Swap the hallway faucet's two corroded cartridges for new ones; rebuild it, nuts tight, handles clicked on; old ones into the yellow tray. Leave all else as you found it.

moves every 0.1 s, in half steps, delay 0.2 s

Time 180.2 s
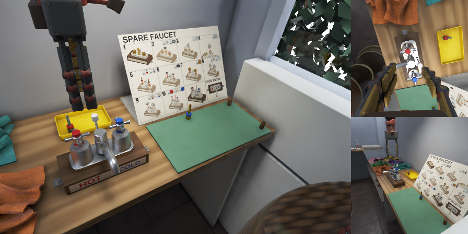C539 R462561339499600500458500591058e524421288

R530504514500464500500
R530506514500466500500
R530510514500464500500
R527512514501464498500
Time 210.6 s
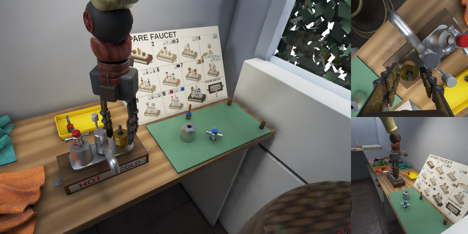C539 R475597348500600500405500531046e516440305

R504496498500614500500
R503496500499614502486
R503496500499616502500
R503496500500608500500
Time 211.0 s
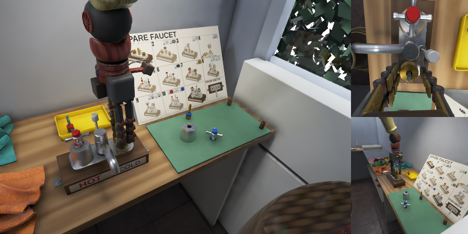C539 R475597348500600500457500590046e516439305

R501496498500568500500
R503498497500526500500
hold
hold
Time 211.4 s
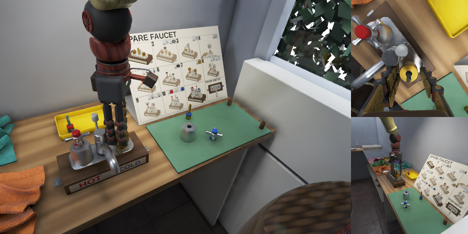C539 R475597348500600500507500600043e516440305

hold
hold
R503496500502454501490
R503496500502410501500
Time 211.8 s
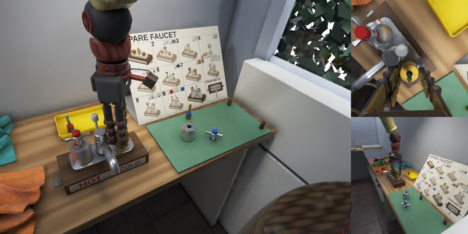C539 R475597348500600500507500600039e516440305

R503496500500388500500
R503496500501386498500
R503496500503384500500
R503496500501384498510
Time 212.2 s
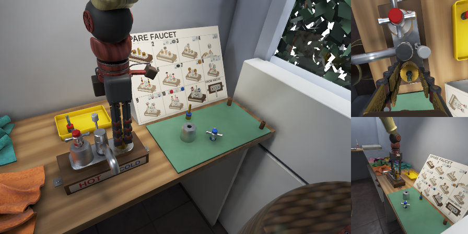C539 R475597348500600500442500581039e516440305

R503498500501384498507
R503498500502390501500
R503496500502428501500
R503496500501480498500
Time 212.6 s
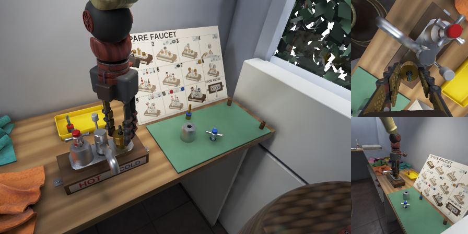C539 R475597348500600500403500523041e516440305

R501494498501540498500
R503496497500586500500
R503496497499610502500
R504498498499614502500
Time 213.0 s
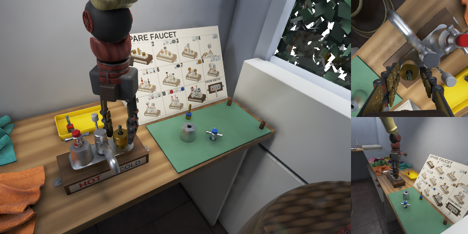C539 R475597348500600500402500522046e516440305

R503496500500614500500
R501496498500614500486
R501496498502614501500
R503496497502608501500
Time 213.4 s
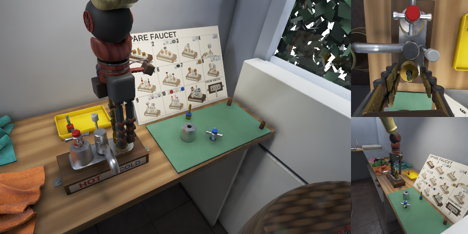C539 R475597348500600500458500591046e516439305

R504496498500570500500
R503496500500520500500
R503498500500458500500
R503498500500414500500
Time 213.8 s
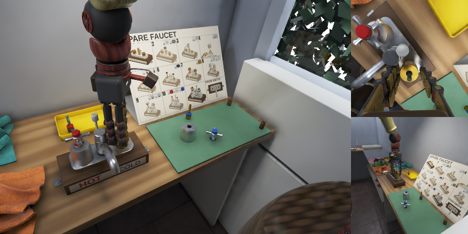C539 R475597348500600500506500600040e516439305

R503498500500390500500
R503498500500384500500
R503498500501384498490
R503498500501384498510
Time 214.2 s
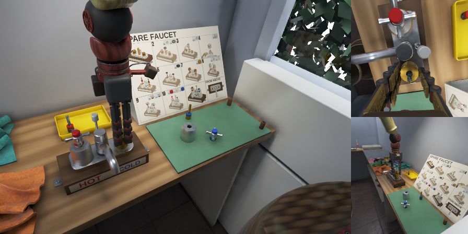C539 R475597348500600500441500581039e516439305

R503498500501384498506
R503498500500392500500
R503498500500430500500
R501496498500480500500
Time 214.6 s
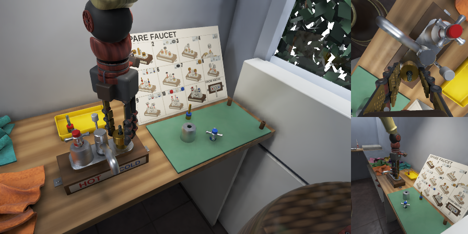C539 R475597348500600500401500514045e516440305

R503494497502540501500
R503494497502586501500
R503496497500610500500
R501498498500614500500
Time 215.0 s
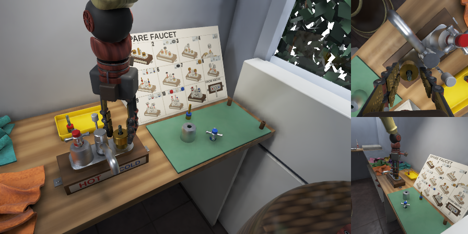C539 R475597348500600500405499531045e516439305

R503498500500614500500
R503496500499614502487
R504496498499616502500
R504496498500608500500
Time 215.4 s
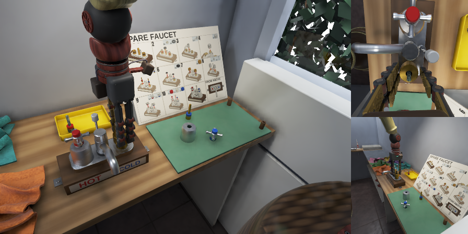C539 R475597348500600500448500586045e516439305

R503496497500568500500
R501496498502518501500
R500496500502460501500
R502496501500414500500
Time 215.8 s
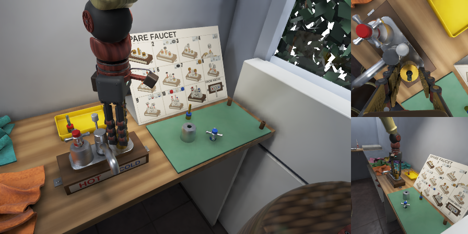C539 R475597348500600500506500600040e516439305

R502496501500390500500
R502496501501384498490
R501496498501384498500
R501496498500386500510
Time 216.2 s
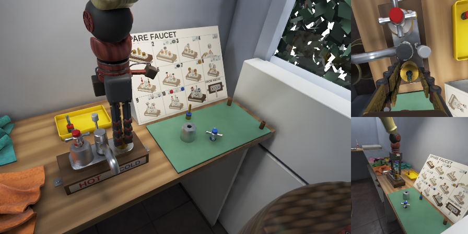C539 R475597348500600500441500581039e516439305

R503496500500386500506
R503496500500392500500
R503496500501430498500
R503496500503480500500
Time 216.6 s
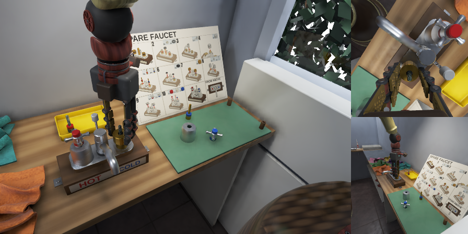C539 R475597348500600500403500523039e516439305

R503496497502542501500
R503496497499586502500
R503496497499610502500
R503498500500614500500
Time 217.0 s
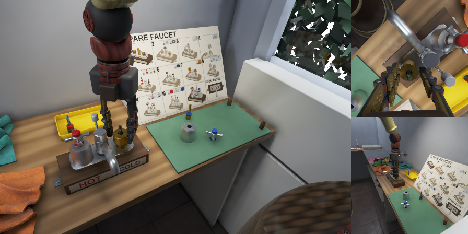C539 R475597348499600500405499531045e516439305

R504498498500614500500
R503496497500614500487
R503496497500614500500
R501496498499608502500
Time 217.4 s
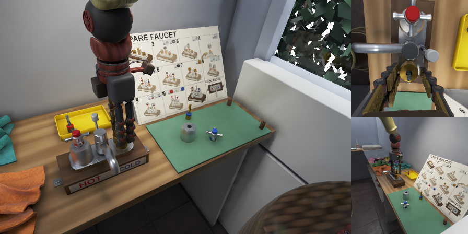C539 R475597348500600500458500591045e516439305

R503496500499570502500
R503496500
hold
hold
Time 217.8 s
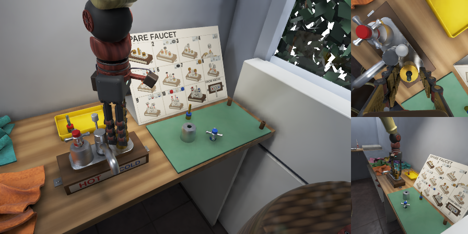C539 R475597348500600500507500600041e516439305

hold
hold
R503496500503454500490
R503496500503410500500
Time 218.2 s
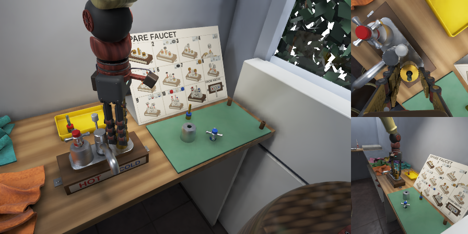C539 R475597348500600500507500600039e516439305

R503496500501388498500
R503498500501386498500
R503498500503384500500
R503498500500386500510
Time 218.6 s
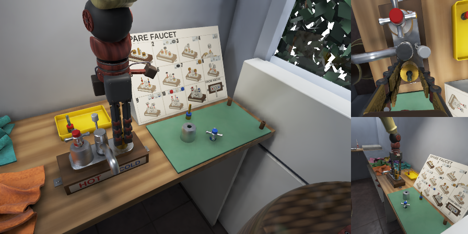C539 R475597348500600500441500581039e516439305

R503498500501386498507
R503498500503392500500
R503498500503430500500
R503496500500480500500
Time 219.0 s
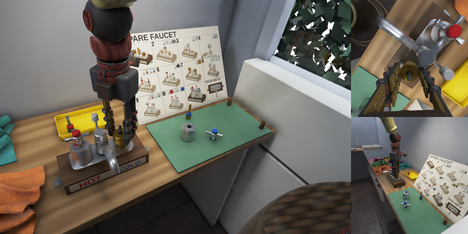C539 R475597348500600500401500514040e516439305

R503496497500542500500
R503496497500586500500
R503496497502610501500
R501496498502614501500
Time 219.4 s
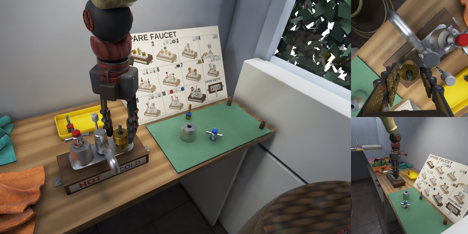C539 R475597348500600500405500531046e516439305

R503496500499614502500
R504496498499614502486
R503496500500614500500
R503496497500606500500
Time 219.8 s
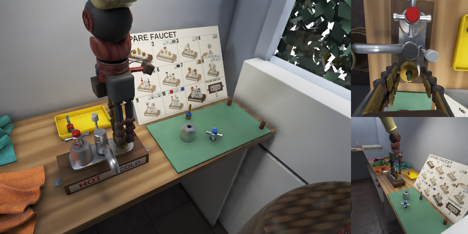C539 R475597348500600500449500586046e516439305

R501498498500568500500
R503498497500520500500
R503496500500460500500
R503496500500414500500
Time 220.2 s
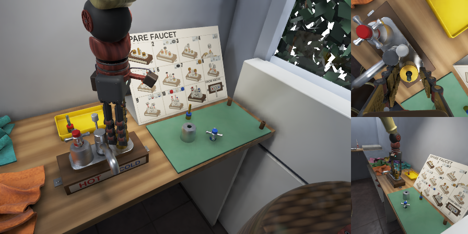C539 R475597348500600500506500600042e516439305

R503496500500390500500
R503496500500384500500
R503496500500384500490
R503496500500386500510
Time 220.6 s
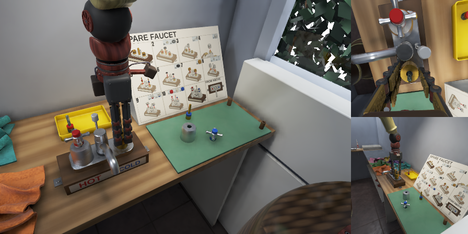C539 R475597347500600500441500580039e516439305

R502496501501386498507
R502496501501392498500
R502496501502430501500
R502496501500480500500
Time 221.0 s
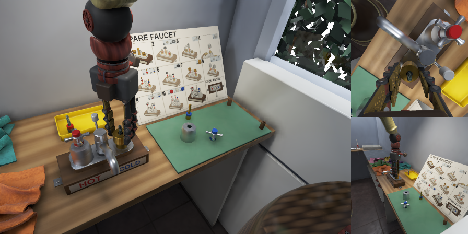C539 R475597347500600500403500522039e516439305

R504496498500542500500
R503496497500586500500
R503496497500610500500
R503496497500614500500
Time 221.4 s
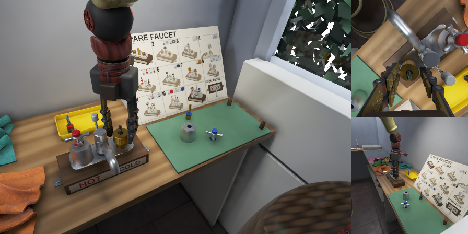C539 R475597348500600500405500531046e517439305

R503496497500614500500
R503496500500614500486
R503496500500614500500
R503498500502608501500
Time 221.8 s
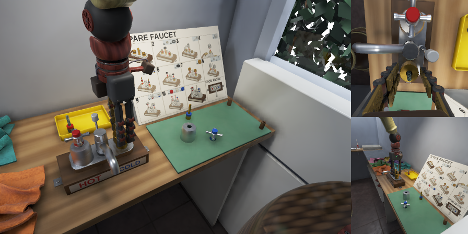C539 R475596348500600500458500591046e516439305

R503496497502570501500
R501496498500520500500
R502496501500458500500
R502496501500412500500
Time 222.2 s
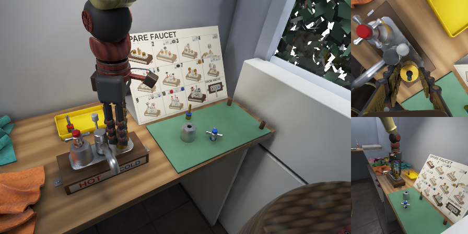C539 R475597348501600500506500600040e516439305

R502496501502390501500
R500496500500384500490
R500496500500384500500
R501496498500384500510
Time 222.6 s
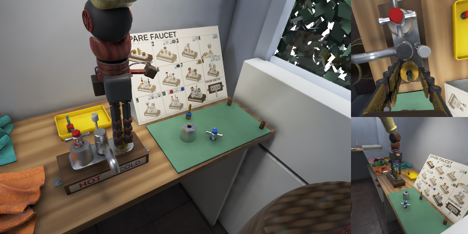C539 R475597348500600500441500581039e516439305

R501496498500384500507
R503496500500392500500
R503496500500432500500
R504496498500482500500
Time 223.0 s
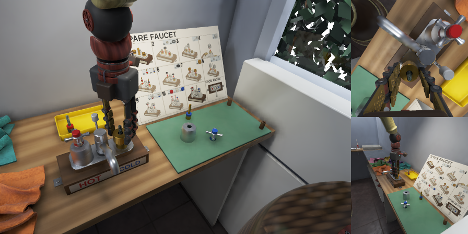C539 R475597348500600500401500513046e516439305

R503496497502542501500
R503496497502586501500
R503496497500608500500
R503496497500614500500
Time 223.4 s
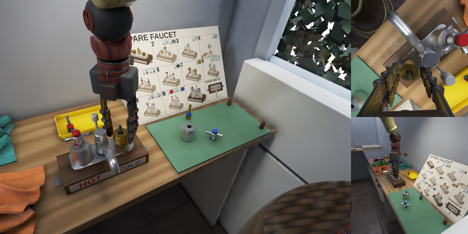C539 R475596348500600500405500532046e516439305

R503496500499614502500
R503496500499614502486
R503496500500614500500
R503498497500608500500
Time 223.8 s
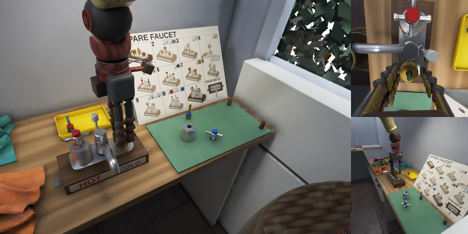C539 R475596348500600500457500590046e517439305

R503498497500570500500
hold
hold
hold
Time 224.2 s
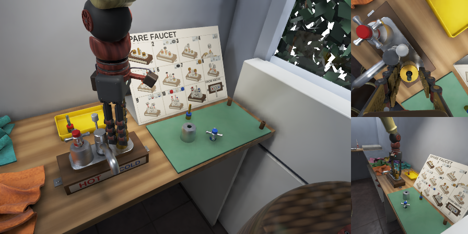C539 R475597348501600500508500600040e516439305

hold
hold
R502496501502454501490
R502496501502410501500
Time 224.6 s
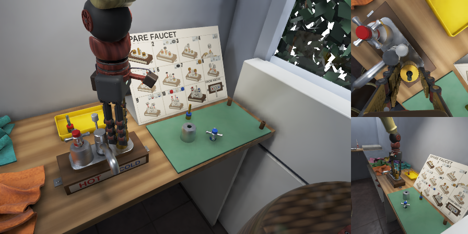C539 R475597348500600500507500600039e516439305

R502496501500388500500
R502496501500386500500
R503496500502384501500
R503496500503382500510
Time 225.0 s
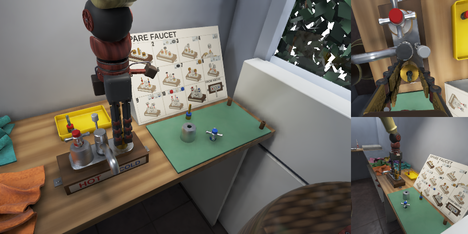C539 R475596348500600500442500581039e516439305

R503496500501382498507
R503496500500392500500
R503496500500430500500
R503496500502480501500
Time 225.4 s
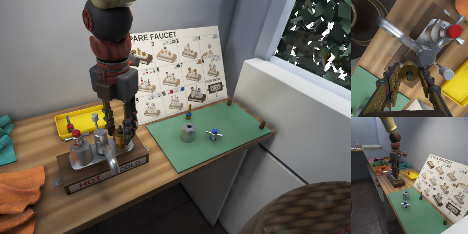C539 R475596348500600499401500514041e516439305

R501496498502540501500
R503496497500586500500
R503496497500608500500
R503496497500614500500
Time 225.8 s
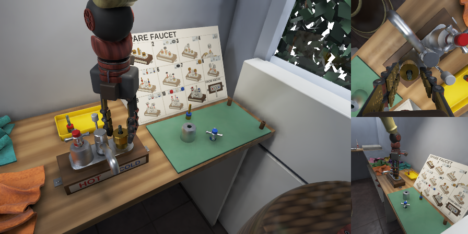C539 R475596348499600500402499522046e517439305

R501496498500614500500
R503496500500614500486
R503496500499614502500
R504496498499608502500
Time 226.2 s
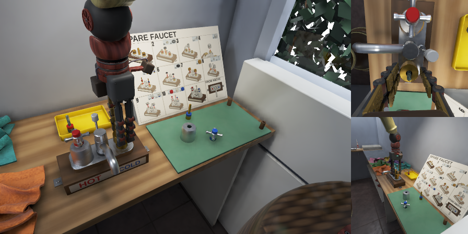C539 R475596348500600500457500590046e516439305

R503496497500570500500
R503498497500520500500
R500496500502458501500
R500496500502412501500
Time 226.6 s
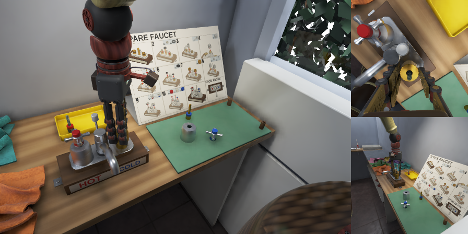C539 R476596348500600500506500600040e516439305

R500496500500390500500
R500496500501386498490
R501498498501384498500
R501498498500384500500
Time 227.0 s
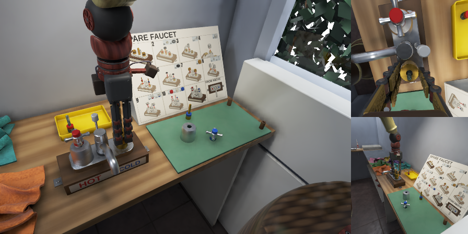C539 R475596348500600500441500581039e516439305

R501498498500384500500
R501498498500392500500
R503496497500430500500
R504494498
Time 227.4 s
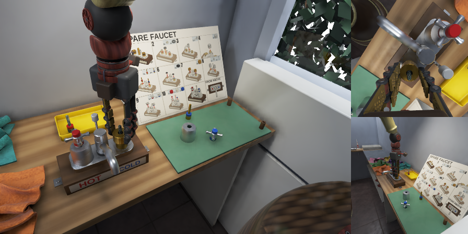C539 R475596348500600500402500522039e516439305

R504492498
hold
hold
R501494498
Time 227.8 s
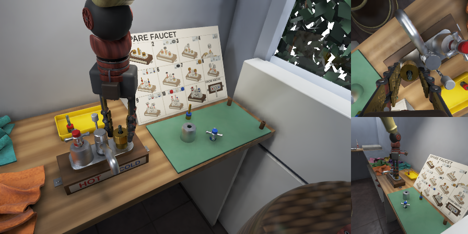C539 R475596348500600500400500502039e517439305

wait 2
R504476498
R504456498
R501438498
R503434497
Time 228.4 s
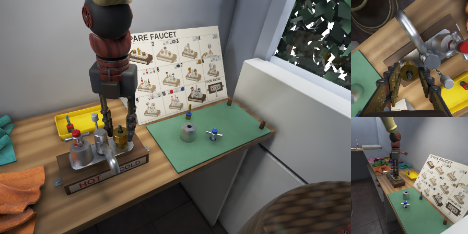C539 R475593348500600500400500502039e518436303

R504438501500508500500
R509452505500518500500
R516472515500528500500
R524488525500534500500
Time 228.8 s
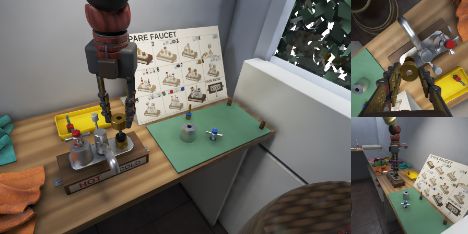C539 R476581348500600500400500506039e523429299

R534506535500536500500
R540518543500536500500
R545530549500536500500
R550538556502536501500
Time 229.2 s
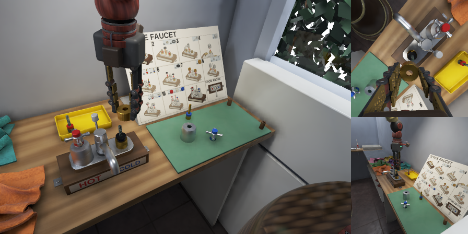C539 R481580354500600500404500529039e525430303

R553546558503538500500
R554552557501538498500
R551556557501538498500
R548560555502538501500
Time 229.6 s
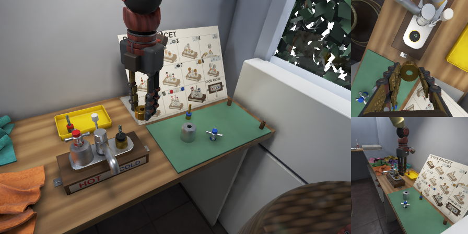C539 R489588364499600500414500550039e527435311

R543562545503538500500
R535562536503536500500
R524558525503534500500
R516550513502530501500
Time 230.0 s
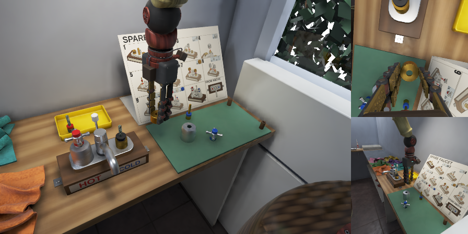C539 R500603376500600499433500574039e529448324

R506536505502518501500
R503522500500508500500
R501508498
hold
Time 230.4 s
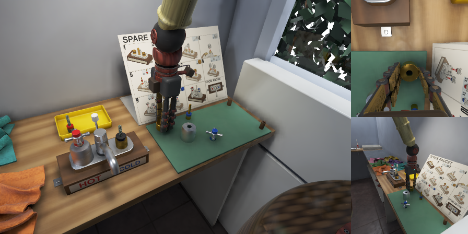C539 R502613379500600500447500585039e529454328

hold
hold
R501500498
R501502498
R501496498
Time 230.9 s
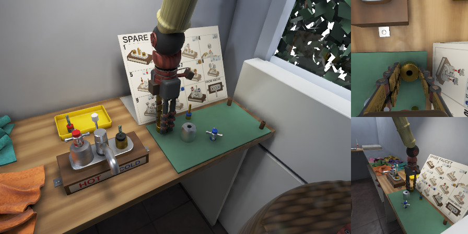C539 R502614379500600500447500585039e528455329

hold
hold
hold
hold
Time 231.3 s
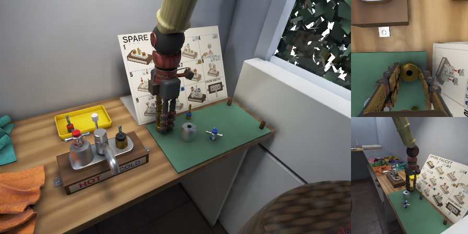C539 R502614379500600500447500585039e528455329

hold
R503496497502500501510
R503496497502500501509
hold
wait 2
